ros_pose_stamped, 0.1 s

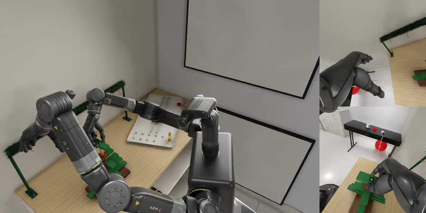R 537 -21 291, -40 16 -90, 38 92 0, 14, tips 15 27 124, 15 66 125, 6 45 63, -10 43 56, -22 42 50. L 594 203 479, 0 0 -100, -100 0 0, 96, tips 15 12 123, 21 -106 124, 4 -106 125, -13 -107 122, -28 -104 102. Base. Camera 90 654 1031, 18 -79 -58, -98 -21 -2
right_pose: {position: {x: 0.5367, y: -0.0214, z: 0.2908}, orientation: {x: -0.190, y: -0.957, z: -0.041, w: 0.218}}
right_gripper: {position: 0.0138}
right_thumb: {thumb_x: 0.0149, thumb_y: 0.0267, thumb_z: 0.1242}
right_index: {index_x: 0.0148, index_y: 0.0658, index_z: 0.1254}
right_middle: {middle_x: 0.0063, middle_y: 0.0453, middle_z: 0.0627}
right_ring: {ring_x: -0.0105, ring_y: 0.0427, ring_z: 0.0558}
right_little: {little_x: -0.0221, little_y: 0.0421, little_z: 0.0505}
left_pose: {position: {x: 0.5945, y: 0.2032, z: 0.4786}, orientation: {x: 0.707, y: -0.707, z: -0.002, w: 0.001}}
left_gripper: {position: 0.0960}
left_thumb: {thumb_x: 0.0151, thumb_y: 0.0120, thumb_z: 0.1231}
left_index: {index_x: 0.0211, index_y: -0.1056, index_z: 0.1242}
left_middle: {middle_x: 0.0040, middle_y: -0.1062, middle_z: 0.1253}
left_ring: {ring_x: -0.0125, ring_y: -0.1069, ring_z: 0.1215}
left_little: {little_x: -0.0281, little_y: -0.1044, little_z: 0.1022}
base: {forward: 0.0000, left: 0.0000, turn_left: 0.000}

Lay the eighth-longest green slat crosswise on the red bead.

right_pose: {position: {x: 0.5362, y: -0.0216, z: 0.2842}, orientation: {x: -0.190, y: -0.956, z: -0.041, w: 0.218}}
right_gripper: {position: 0.0003}
right_thumb: {thumb_x: 0.0164, thumb_y: 0.0475, thumb_z: 0.1182}
right_index: {index_x: 0.0179, index_y: 0.0456, index_z: 0.1189}
right_middle: {middle_x: 0.0063, middle_y: 0.0454, middle_z: 0.0628}
right_ring: {ring_x: -0.0107, ring_y: 0.0429, ring_z: 0.0556}
right_little: {little_x: -0.0217, little_y: 0.0421, little_z: 0.0504}
left_pose: {position: {x: 0.5943, y: 0.2032, z: 0.4786}, orientation: {x: 0.707, y: -0.707, z: -0.002, w: 0.001}}
base: {forward: -0.0001, left: 0.0000, turn_left: 0.000}
